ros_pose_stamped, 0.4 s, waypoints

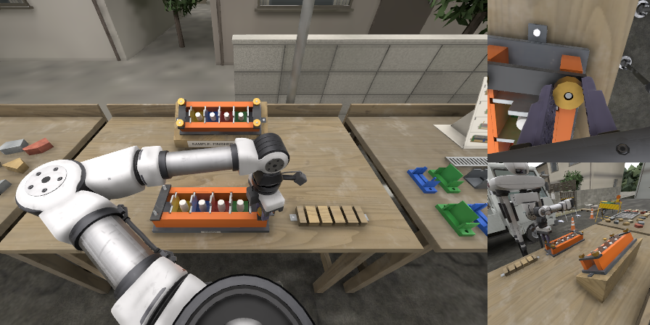R 539 -53 89, 1 0 -100, -93 -36 0, 27. Base. Head 0 45. Camera 251 0 574, 71 0 -71, 0 -100 0
pose: {position: {x: 0.5391, y: -0.0531, z: 0.0894}, orientation: {x: -0.823, y: 0.567, z: -0.003, w: 0.001}}
gripper: {position: 0.0272}
base: {forward: 0.0000, left: 0.0000, turn_left: 0.000}
head: {pan: 0.000, tilt: 0.786}

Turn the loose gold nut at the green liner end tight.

pose: {position: {x: 0.5394, y: -0.0540, z: 0.0883}, orientation: {x: -0.520, y: 0.854, z: 0.000, w: 0.001}}
gripper: {position: 0.0223}
